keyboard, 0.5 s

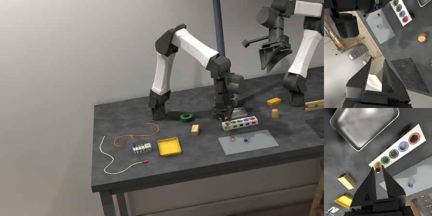R 142 881 1825, -2 100 1, 94 2 -35, 22. L 308 686 1821, -18 77 -61, 63 57 53, 32. Camera 923, -6 40 91, 99 14 0

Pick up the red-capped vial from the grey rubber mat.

R> d1 r15 s1 z16
